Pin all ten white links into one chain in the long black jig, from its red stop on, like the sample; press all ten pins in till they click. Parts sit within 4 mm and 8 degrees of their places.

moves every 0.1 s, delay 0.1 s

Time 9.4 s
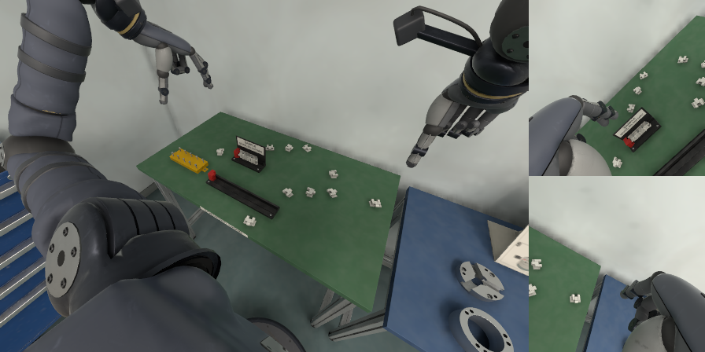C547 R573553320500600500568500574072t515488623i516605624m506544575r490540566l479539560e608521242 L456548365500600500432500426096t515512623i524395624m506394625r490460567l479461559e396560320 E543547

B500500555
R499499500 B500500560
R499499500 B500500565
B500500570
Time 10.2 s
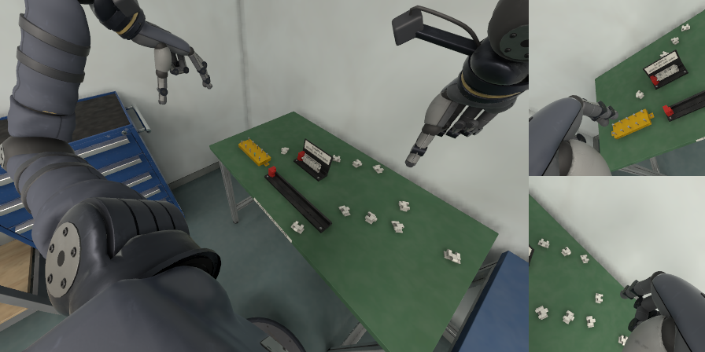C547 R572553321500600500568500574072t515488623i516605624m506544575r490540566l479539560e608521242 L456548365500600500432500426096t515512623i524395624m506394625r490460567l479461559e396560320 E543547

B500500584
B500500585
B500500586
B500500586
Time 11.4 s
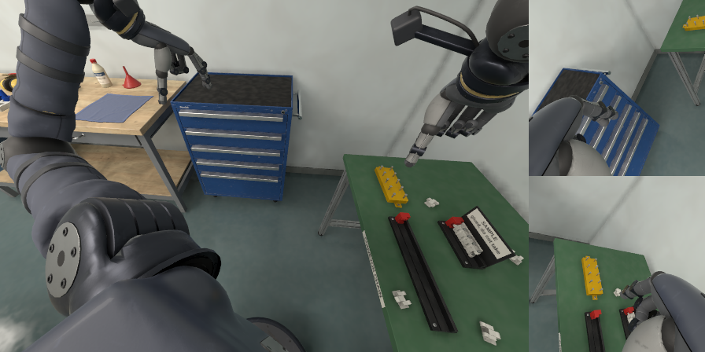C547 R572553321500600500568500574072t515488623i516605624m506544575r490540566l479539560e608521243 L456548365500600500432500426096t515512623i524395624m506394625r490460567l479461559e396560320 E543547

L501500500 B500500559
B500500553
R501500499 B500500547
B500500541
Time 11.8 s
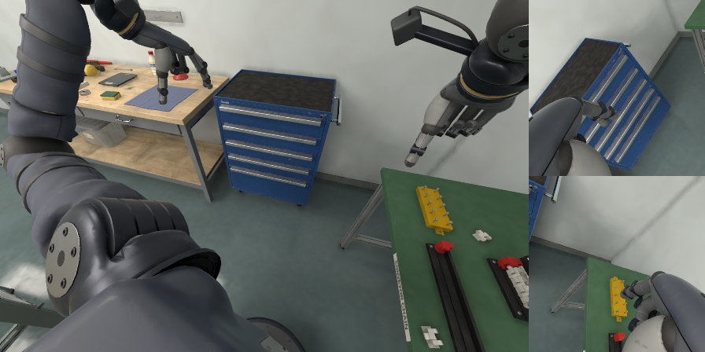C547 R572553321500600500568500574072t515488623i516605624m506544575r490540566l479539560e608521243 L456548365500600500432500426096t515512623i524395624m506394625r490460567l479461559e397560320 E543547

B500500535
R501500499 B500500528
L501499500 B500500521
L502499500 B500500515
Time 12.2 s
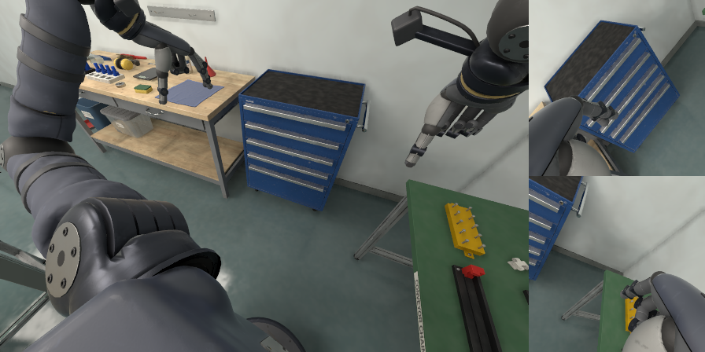C547 R572553321500600500568500574072t515488623i516605624m506544575r490540566l479539560e608521242 L456548365500600500432500426096t515512623i524395624m506394625r490460567l479461559e397560320 E543547

R502500499 B500500508
B503500502
L501500499 B512500499
B524500499
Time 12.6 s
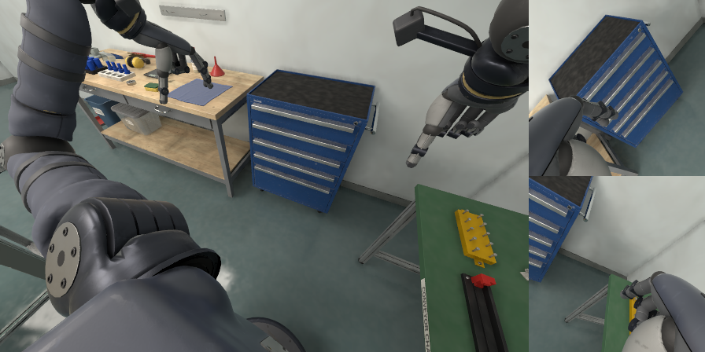C547 R573553320500600500568500574072t515488623i516605624m506544575r490540566l479539560e609521242 L457548365500600500432500426096t515512623i524395624m506394625r490460567l479461559e397560320 E543547

B536500500
B546500500
B554500500
B560500500
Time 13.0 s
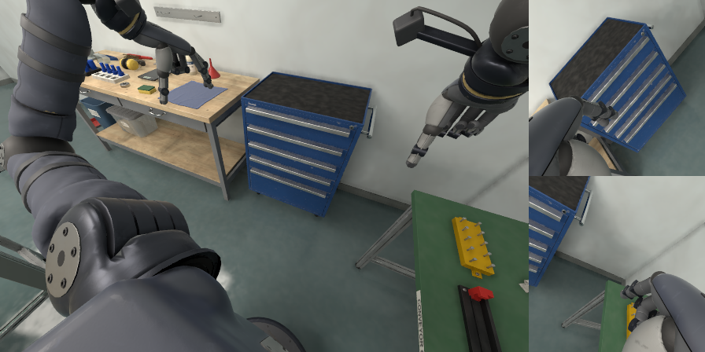C547 R573553320500600500568500574072t515488623i516605624m506544575r490540566l479539560e609521243 L457548365500600500432500426096t515512623i524395624m506394625r490460567l479461559e397560321 E543547

B564500500
B566500500
B565500500
B562500500
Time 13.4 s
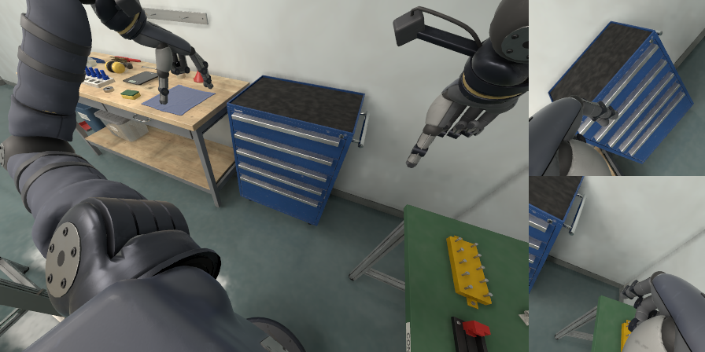C547 R573553320500600500568500574072t515488623i516605624m506544575r490540566l479539560e608521242 L457548365500600500432500426096t515512623i524395624m506394625r490460567l479461559e397560320 E543547

B557500500
B549500500
B540500500
B530500500
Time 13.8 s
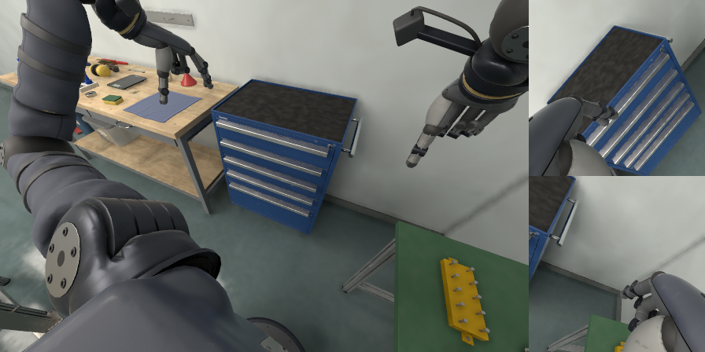C547 R572553320500600500568500574072t515488623i516605624m506544575r490540566l479539560e608521241 L457548365500600500432500426096t515512623i524395624m506394625r490460567l479461559e396560319 E543547

B518500500
B506500499
B500500492
B499500481
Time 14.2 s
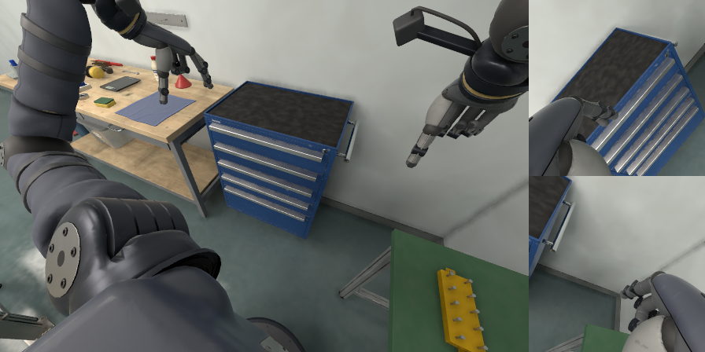C547 R572553320500600500568501574072t515488623i516605624m506544575r490540566l479539560e607521241 L456548365500600499432499426096t515512623i524395624m506394625r490460567l479461559e396560319 E543547

R500499498 L501499499 B500500469
B500500457
R505501501 B500500447
B500500438
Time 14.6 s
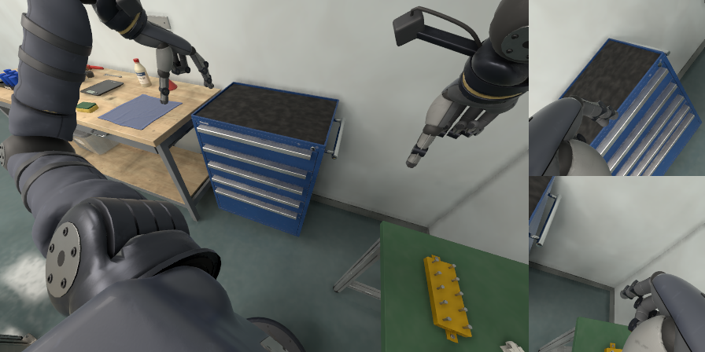C547 R573553320500600500568500574072t515488623i516605624m506544575r490540566l479539560e609521242 L457548365500600500432500426096t515512623i524395624m506394625r490460567l479461559e397560320 E543547

L500499498 B500500432
B500500427
R500500499 B500500423
B500500421
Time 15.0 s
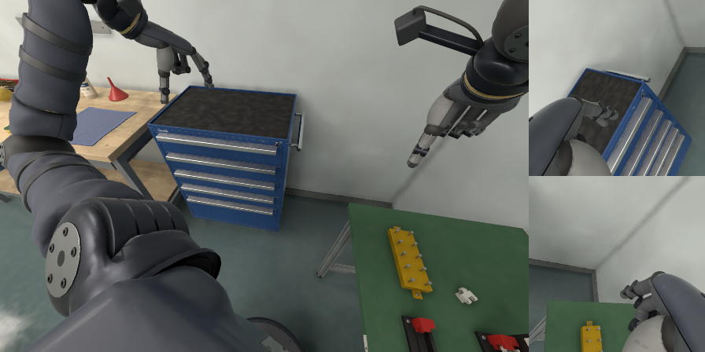C547 R573553320500600500568500574072t515488623i516605624m506544575r490540566l479539560e609521242 L457548366500600500432500426096t515512623i524395624m506394625r490460567l479461559e397560321 E543547

L502500500 B500500421
R501500499 B500500424
B500500428
B500500434
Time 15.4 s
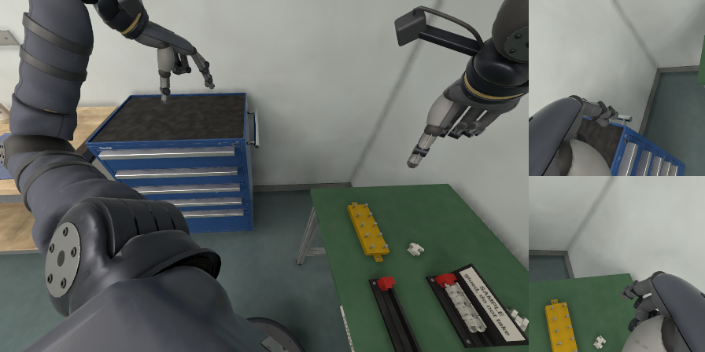C547 R573553320500600500568500574072t515488623i516605624m506544575r490540566l479539560e608521242 L457548365500600500432500426096t515512623i524395624m506394625r490460567l479461559e397560320 E543547

L498500499 B500500441
L498500500 B500500450
R498500501 B500500461
B500500472
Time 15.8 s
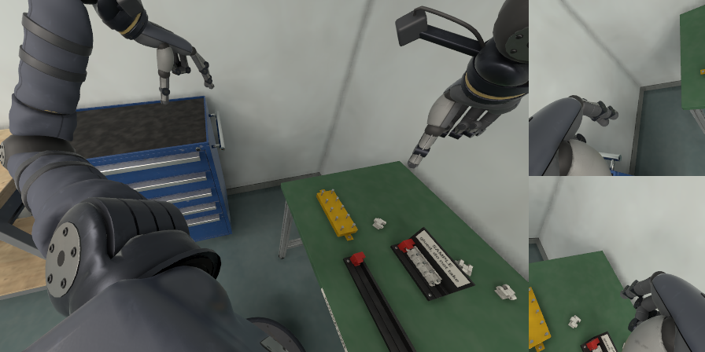C547 R573553320500600500568500574072t515488623i516605624m506544575r490540566l479539560e608521242 L457548365500600500432500426096t515512623i524395624m506394625r490460567l479461559e396560320 E543547

L498500500 B500500484
R498499500 L497500499
hold
L499500500
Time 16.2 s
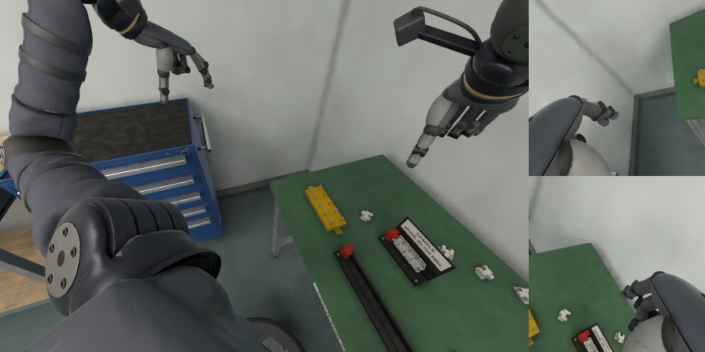C547 R572553320500600500568500574072t515488623i516605624m506544575r490540566l479539560e608521242 L457548365500600500432500426096t515512623i524395624m506394625r490460567l479461559e396560320 E543547

hold
hold
hold
E489501
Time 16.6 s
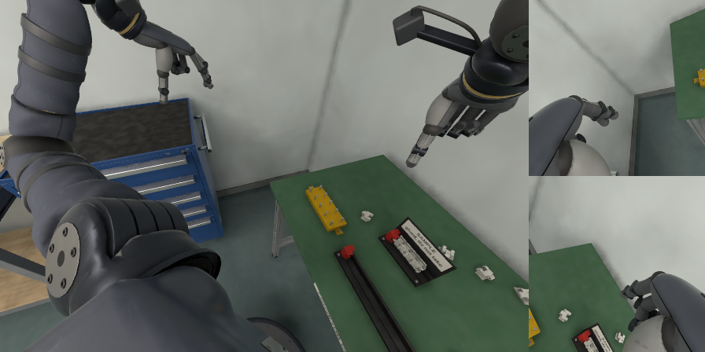C547 R572553320500600500568500574072t515488623i516605624m506544575r490540566l479539560e608521242 L457548365500600500432500426096t515512623i524395624m506394625r490460567l479461559e397560320 E543547

E467503
E436505
E405508
E377510
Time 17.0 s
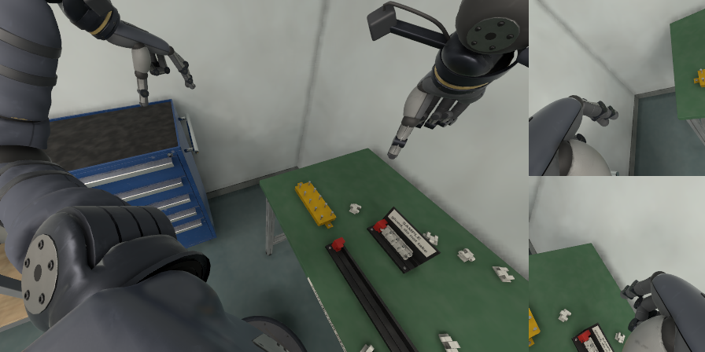C547 R562552328500600500559500581072t515488623i516605624m506544575r490540566l479539560e606521254 L442548359500600500441500419096t515512623i524395624m506394625r490460567l479461559e387560308 E536548

E357511
E345512
E343513
E351512
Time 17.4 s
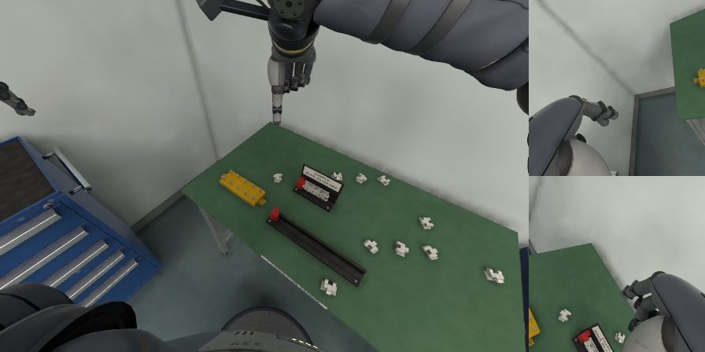C550 R500552346500600500506500600072t515488623i516605624m506544575r490540566l479539560e577520308 L382547307500600500494500400096t515512623i524395624m506394625r490460567l479461559e364559235 E503550

E368511
E394508
E426506
hold
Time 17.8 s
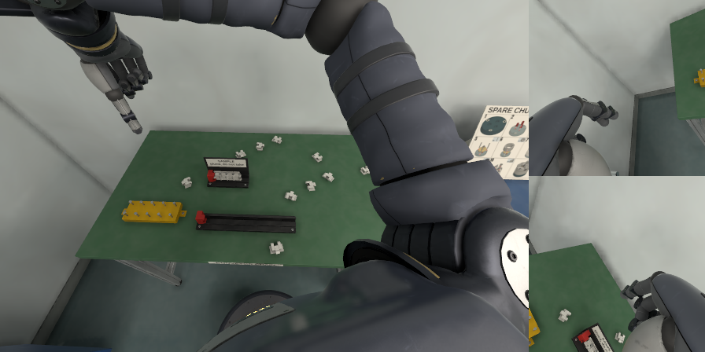C553 R437551326500600500449500586072t515488623i516605624m506544575r490540566l479539560e522519338 L360546228500600500551500414096t515512623i524395624m506394625r490460567l479461559e386558158 E469553

hold
hold
hold
hold
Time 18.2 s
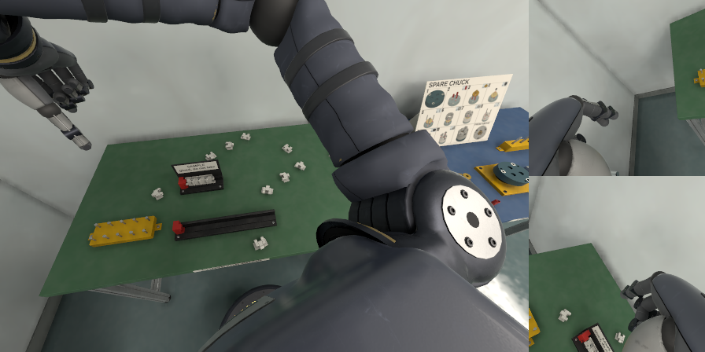C553 R424551316500600500438500578072t515488623i516605624m506544575r490540566l479539560e507519340 L362546208500600500563500422096t515512623i524395624m506394625r490460567l479461559e398558142 E461554

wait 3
R500501499499499500500
R500502497497498500500
R501504494495497500500e503501502
R501506491493496499500e504500502
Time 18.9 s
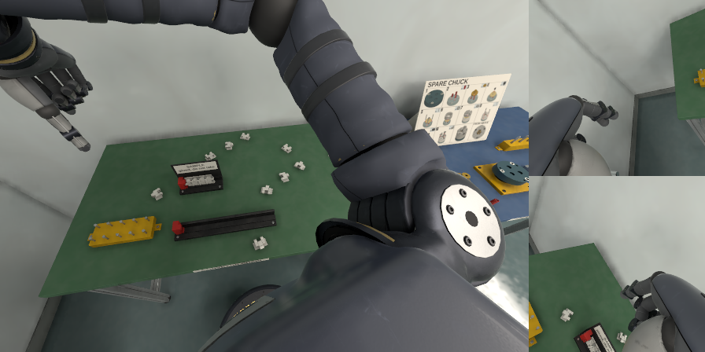C553 R424551315500600498436502577072t515488623i516605624m506544575r490540566l479539560e507520340 L362546208500600500563500422096t515512623i524395624m506394625r490460567l479461559e398558142 E461554

R501508488491494499500e505502503
R501509485488493500500e506504505
R502508482485492500500e507505506
R502507480483491501500e508505506
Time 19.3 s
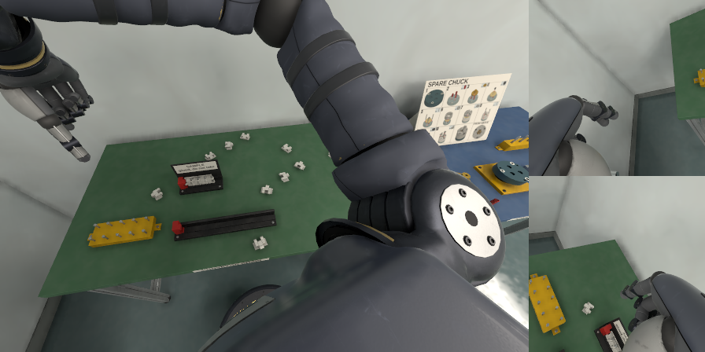C553 R424554310502599485430512571072t515488623i516605624m506544575r490540566l479539560e509520341 L362546208500600500563500422096t515512623i524395624m506394625r490460567l479461559e398558142 E461554

R503505476481491502500e510507507
R504503474478491502500e511509508
R504498472476491503500e512508508
R504493471474492505500e514508508
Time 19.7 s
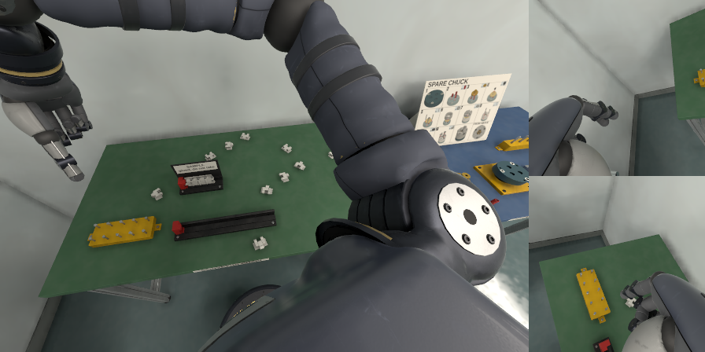C553 R426556298504591458421528555072t515488623i516605624m506544575r490540566l479539560e513523344 L362546208500600500563500422096t515512623i524395624m506394625r490460567l479461559e398558142 E461554

R504487471471494507500e516510509
R503480474469496508500e516511509
R502473478467498509500e516510508
R500467485466500510500e517512508
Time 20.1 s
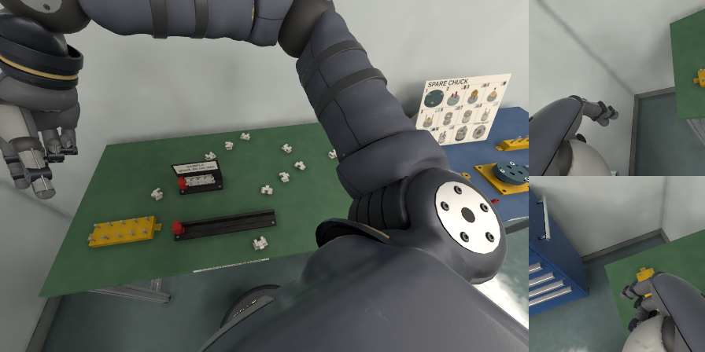C553 R427550285501567426414539533072t515488623i516605624m506544575r490540566l479539560e519527348 L362546208500600500563500422096t515512623i524395624m506394625r490460567l479461559e398558142 E461554

R498461493464504510500e518513508
R496456504463508510500e520513508
R493455516463512510500e521513507
R491457529463516510500e520514506
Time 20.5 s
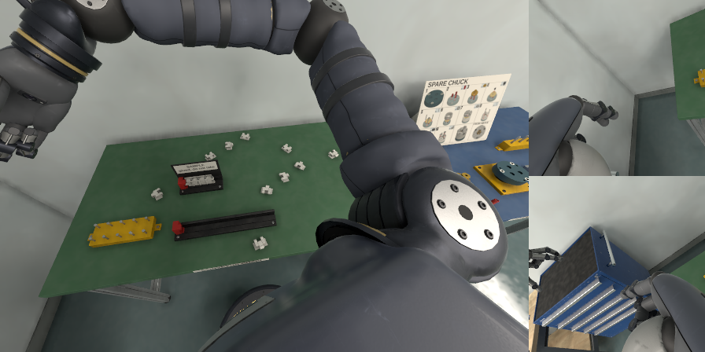C553 R426532280490521403409538517072t515488623i515605624m506544575r490540566l479539560e527531351 L362546208500600500563500422096t515512623i524395624m506394625r490460567l479461559e398558142 E461554

R490461543464520508500e523514506
R490468557464523505500e523513505
R491479568465526502500e523514504
R493492577466529499500e523514503
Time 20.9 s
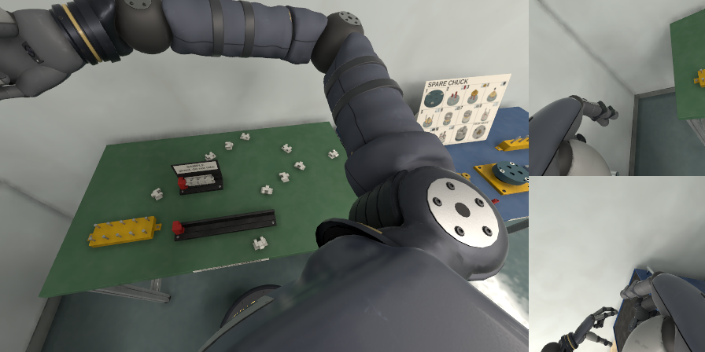C553 R420513298464468412410538523072t515488623i515605624m506544575r490540566l479539560e536536353 L362546208500600500563500422096t515512623i524395624m506394625r490460567l479461559e398558142 E461554

R498507583468531495500e524513502
R503524585469532490500e525512501
R510539583470532486500e524512500
R518553577471531482500e523511499
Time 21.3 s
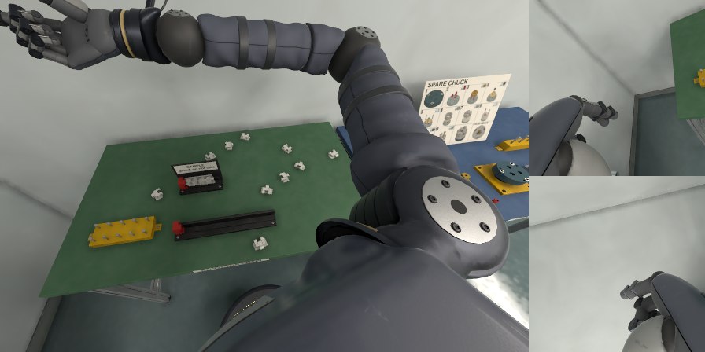C553 R418514334431440459428558538072t515488623i516605624m506544575r490540566l479539560e546542354 L362546208500600500563500422096t515512623i524395624m506394625r490460567l479461559e398558142 E461554

R526564569472530478500e522509498
R535575560473528475500e522508497
R545584552473526472500e523511497
R557591549473526469500e522510496 Le502498498
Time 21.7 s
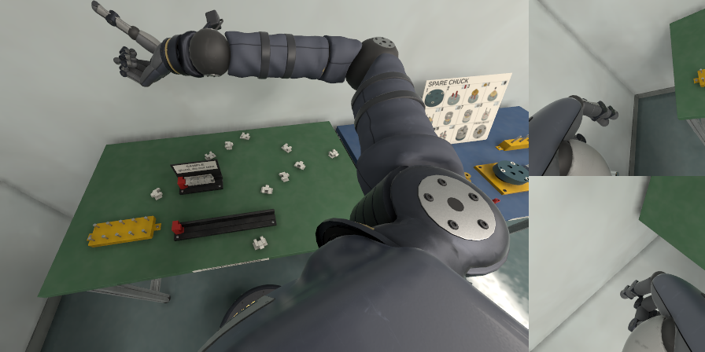C553 R428541367410461517467589530072t515488623i515606624m506544575r490540566l479539560e556545353 L362545208500600500563500422096t515512623i524395624m506394625r490460567l479461559e398558142 E461554

R569597549473528467500e520510496
R583600553474531465500
R595597554477532463500
R603590548480530462500
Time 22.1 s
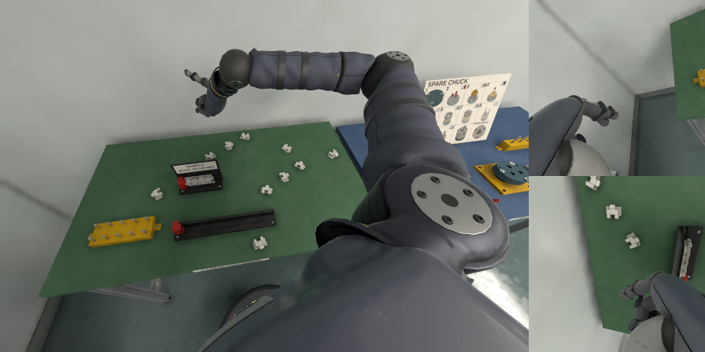C553 R457585390421519558519598495072t515488623i516606624m506544575r490540566l479539560e566551351 L362546208500600500563500422096t515512623i524395624m506394625r490460567l479461559e398558142 E461554

R605576535483526463500e503505499
R603560523485523465500e503501499
R598545513485520467500e502501499
R592533505485518470500e500504500
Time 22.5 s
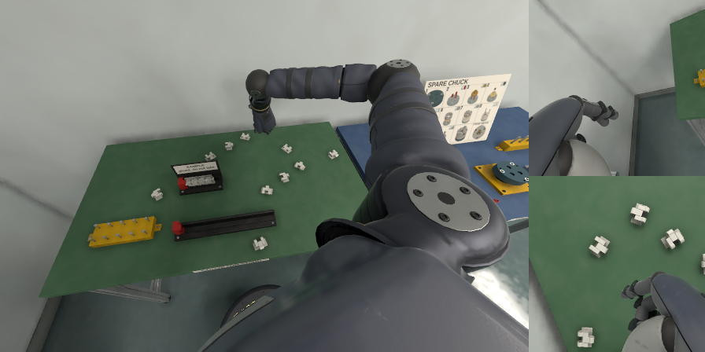C553 R503620405470566568556570457072t515488623i515606624m506544575r490540566l479539560e569554350 L362546208500600500563500422096t515512623i524395624m506394625r490460567l479461559e398558142 E461554

R584522499486517473500e500503500
R576515495487515476500e500503500
R568508493489514479500e500503500
R559503491490513482500e500502500
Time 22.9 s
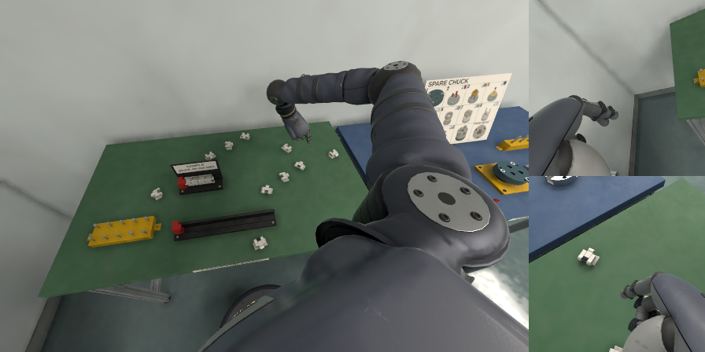C553 R541632404515583553564533430072t515488623i515606624m506544575r490540566l479539560e570554350 L362546208500600500563500422096t515512623i524395624m506394625r490460567l479461559e398558142 E461554

R549499491491511485500e500501500
R540497491492509487500
R531496493494508490500
R524497494495506492500
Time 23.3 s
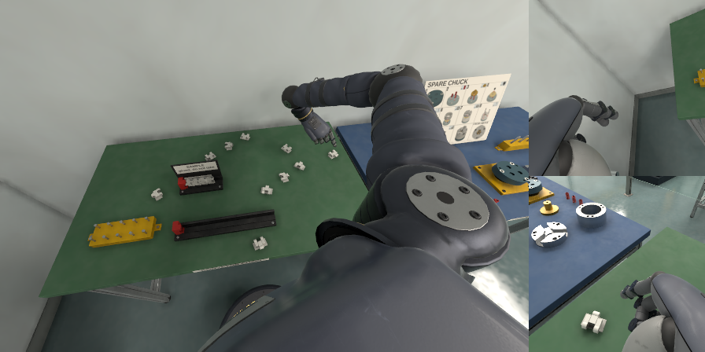C553 R564632400542583537556509418072t515488623i515606624m506544575r490540566l479539560e571556349 L362546208500600500563500422096t515512623i524395624m506394625r490460567l479461559e398558142 E461554

R517498495496504495500
R509498497498502497500
hold
hold
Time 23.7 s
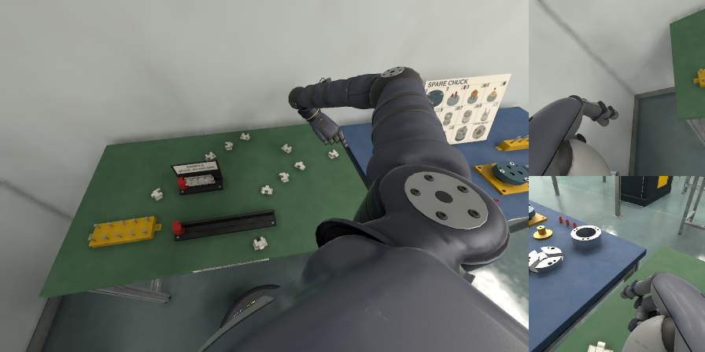C553 R572631397551581529551499414072t515488623i515606624m506544575r490540566l479539560e572557349 L362546208500600500563500422096t515512623i524395624m506394625r490460567l479461559e398558142 E461554

hold
R500500500
L500501499
L498503499500499499500
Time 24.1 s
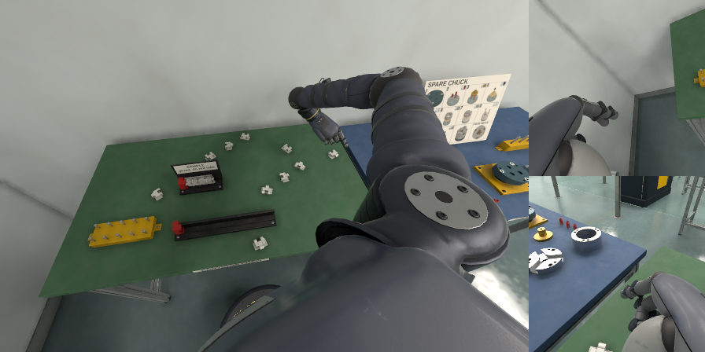C553 R572631397551581529551499414072t515488623i515606624m506544575r490540566l479539560e572557349 L362546208500600500563500422096t515512623i524395624m506394625r490460567l479461559e398558142 E461554

L496506499500498499500e501505499
L494509498501497498500e501507500
L493511497501496498500e501509501
L492513497501496498500e502510500
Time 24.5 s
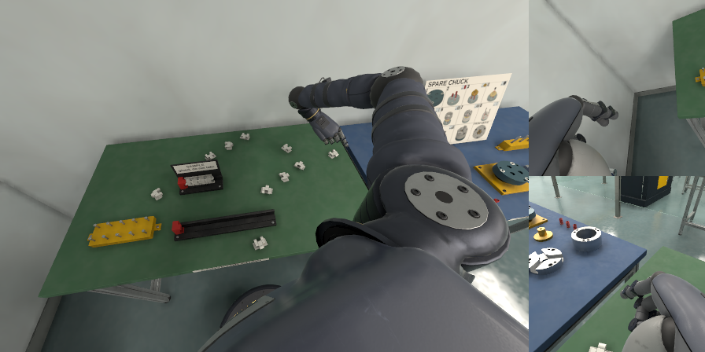C553 R572631397551581529551499414072t515488623i515606624m506544575r490540566l479539560e572556349 L361549207502600501565499424096t515512623i524395624m506394625r490460567l479461559e399559142 E461554

L491517498501496497500e503511499
L490520498501495496500e503513500
L490522499502494496500e504514500
L489526500502494496500e504517501
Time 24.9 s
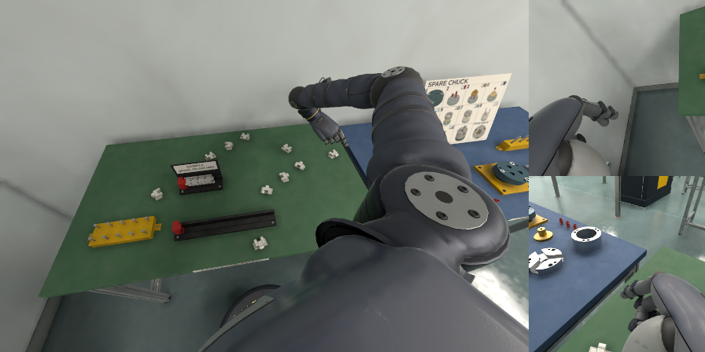C553 R572631397551581529551499414072t515488623i515606624m506544575r490540566l479539560e572557349 L357557207507600503570497429096t515512623i524395624m506394625r490460567l479461559e399564142 E461554

L490529502501495495500e502519504
L490531504502495495500e503519504
L490535507502495495500e503522506
L492538510502496494500e502525509
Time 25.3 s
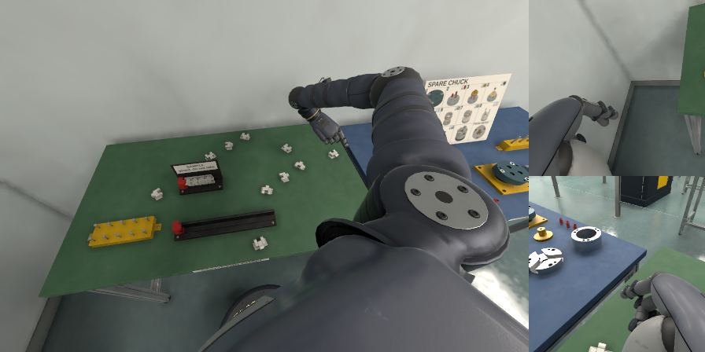C553 R572631397551581529551499414072t515488623i515606624m506544575r490540566l479539560e572556349 L353570208514599506575493435096t515512623i524395624m506394625r490460567l479461559e401572143 E461554

L493539515502497494500e501524511
L495540520501498494500e500524513
L497541524501499495500e499525516
L499542529502500496500e500527518
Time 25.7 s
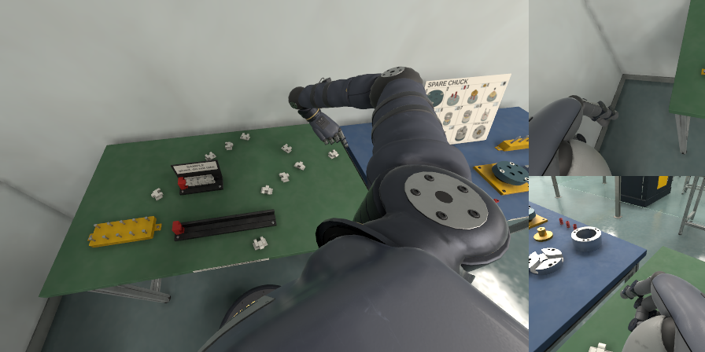C553 R572631397551581529551499414072t515488623i515606624m506544575r490540566l479539560e572556349 L350587216523597509577487437096t515512623i524395624m506394625r490460567l479461559e401582147 E461554

L502542534502502496500e499526521
L505540540501503496500e498525524
L508538545501504497500e497524527
L512536549501506498500e497523529
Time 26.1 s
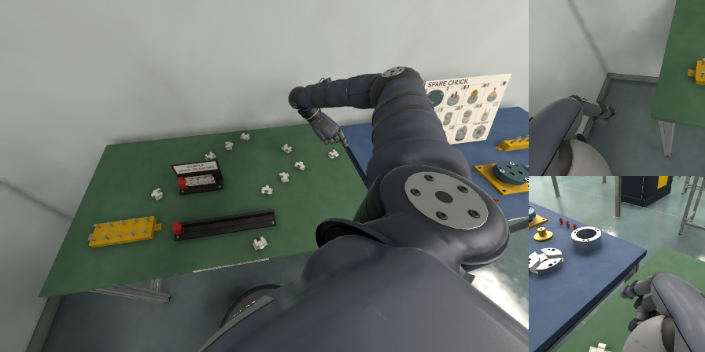C553 R572631397551581529551499414072t515488623i515606624m506544575r490540566l479539560e572557349 L352605231530595509574483435096t515512623i524395624m506394625r490460567l479461559e400593156 E461554

L515533552501507499500e496521531
L519528555501508500500e495518533
L522524557501509502500e495516534
L525520558501510503500e495513535
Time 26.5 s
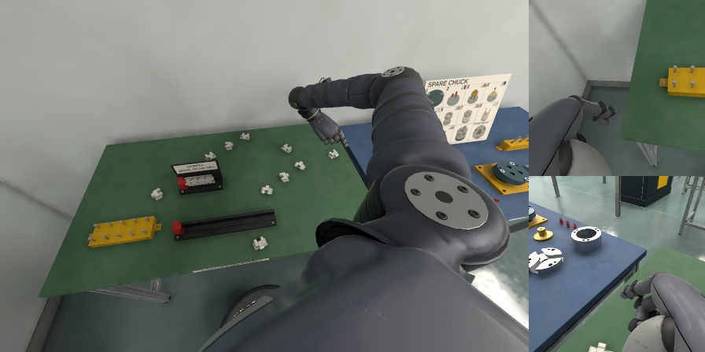C553 R572631397551581529551499414072t515488623i515606624m506544575r490540566l479539560e572556349 L359618254532594506566482427096t515512623i524395624m506394625r490460567l479461559e398601170 E461554

L527516557501511504500e495510535
L529511556502511505500e495507535
L530508554502511505500e495505535
L531505551501511506500e495502534
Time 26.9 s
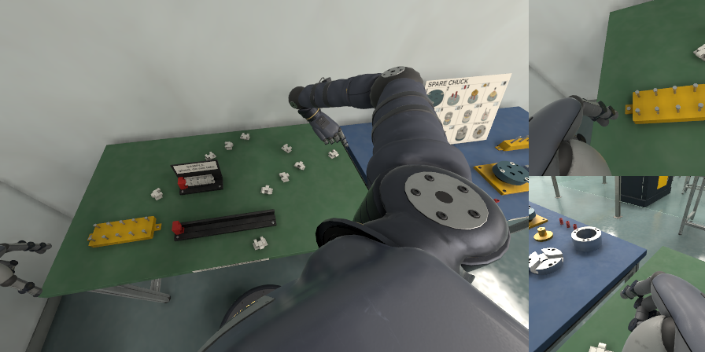C553 R572631397551581529551499414072t515488623i515606624m506544575r490540566l479539560e572556349 L370624278527596502553487417096t515512623i524395624m506394625r490460567l479461559e396605185 E461554

L532503547501512507500e496499533
L531501543502512508500e496498531
L530500539502511508500e496497529
L529499536502510508500e497495527
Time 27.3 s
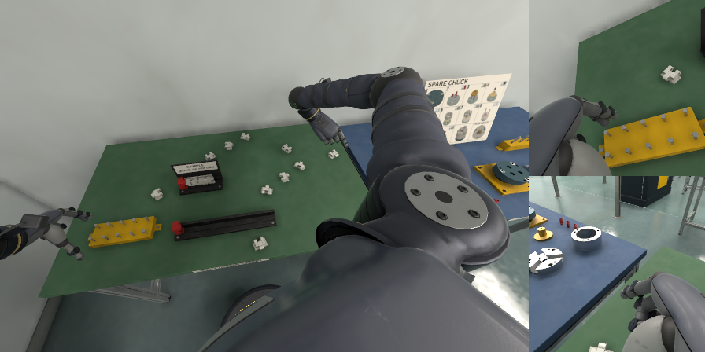C553 R572631397551581529551499414072t515488623i515606624m506544575r490540566l479539560e572556349 L383626298517599499539493408096t515512623i524395624m506394625r490460567l479461559e393605200 E461554

L527498531501509508500e497494525
L525497527501509507500e497494523
L522497523501508507500e498494520
L519497520502507506500e499494517
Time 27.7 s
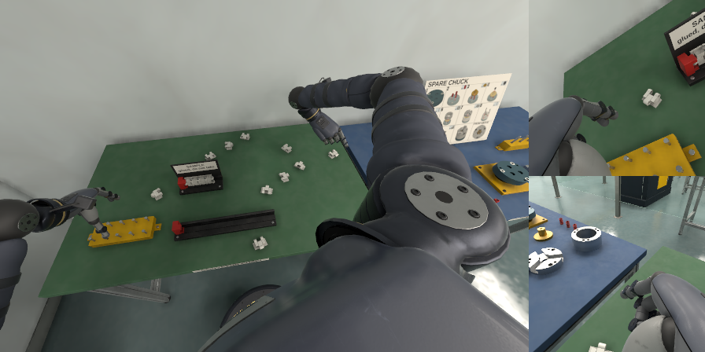C553 R572631397551581529551499414072t515488623i515606624m506544575r490540566l479539560e572556349 L394625311505600499526498404096t515512623i524395624m506394625r490460567l479461559e392603211 E461554

L517498516502506505500e499495514
L513498512501505505500e499495511
L510499509501504504500e499496509
L507499507501503502500e499497507
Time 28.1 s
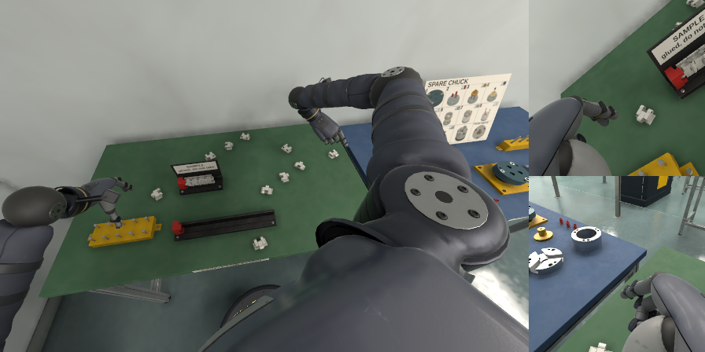C553 R572631397551581529551499414072t515488623i515606624m506544575r490540566l479539560e572557349 L401624318497600501518501402096t515512623i524395624m506394625r490460567l479461559e392601218 E461554

L505500504500502501500
hold
hold
hold
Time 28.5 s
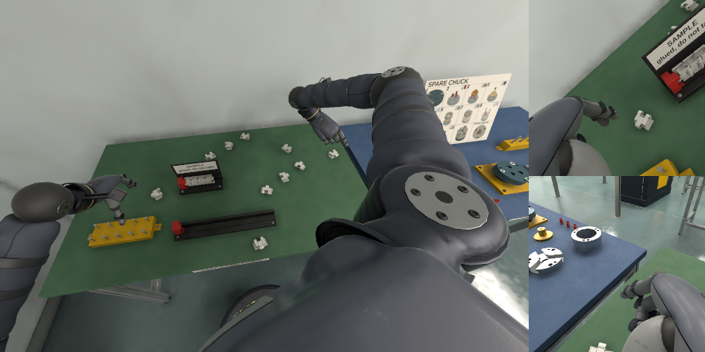C553 R572631397551581529551499414072t515488623i515606624m506544575r490540566l479539560e572556349 L402624319495600501516502401096t515512623i524395624m506394625r490460567l479461559e391600220 E461554

R499491499t500507502i500493502 Lt500493501i500510501m500508500
R498487498t500512501i500489501e502490500 L500501499t500488501i500515501m500512500
R497502497t500511501i500488501e498499501 L500511499t500488501i500514500m500512500
R496522497500501500500t500511500i500488500e490510503 L500523499t500487500i500511500m500512500
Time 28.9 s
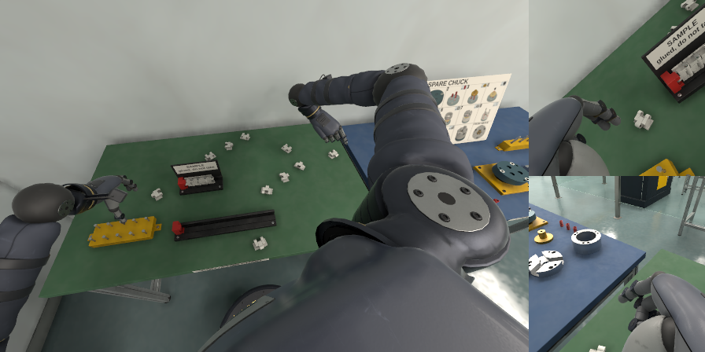C553 R572628397551581529551499414058t515497625i516596626m506544575r490540566l479539560e573555349 L402625319496600501516502401083t515503624i524407626m506403625r490460567l479461559e391600220 E461554

R496537498t500510500i500488500e484517504 L500531500t500488500i500512500m500512500
R497542500t500512500i500488500 L499533501t500487500i500513500m500512500
R500540500t500511500i500490500 L499531500t500488500i500512500m500512500
R503534501t500509500i500495500 L500527499t500489500i500512500m500512500
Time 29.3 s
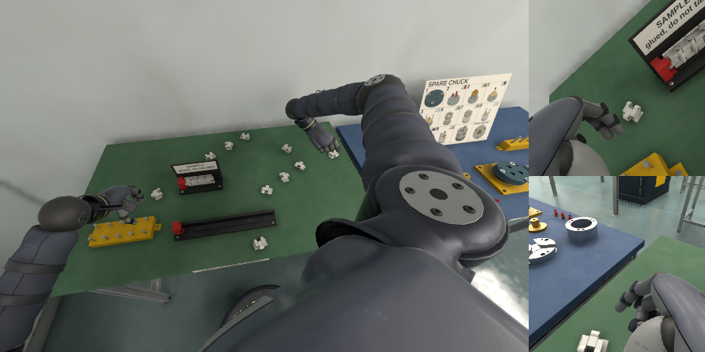C553 R571644396552581529550499413038t515509625i516582625m506544575r490540566l479539560e566561350 L402638319496600501516501401054t515489624i524422625m506418625r490460567l479461559e394603217 E461554

R505524501t500503500i500497500 L501520499t500490500i500505500m500512500
R505516502t500502500 L500514500t500491500i500505500m500505500
R503507502t500500499i500497500l500500499 L500508500t500497500i500503500m500505500
Rt500504499i500493499m500500497r500500497l500500498 Lt500497500
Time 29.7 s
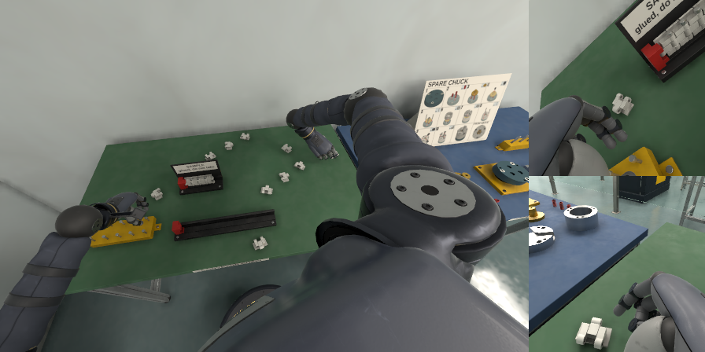C553 R572653397551581529550499413030t515515625i516578625m506544575r490540566l479539560e561568350 L402646319496600501516501401032t515477624i524430625m506429625r490460567l479461559e396606216 E461554

Rt500502500i500498500m500500499r500500499l500500499
Rt500500501i500502500l500500501 Lt500494499i499503499m500503499r500500497l500499498
Rt500499500m500500502r500500501l500500501 Lt500499500i500501500m500501500r500500499l500499500
Rt500499500 Lt500499500i500499500l500500501
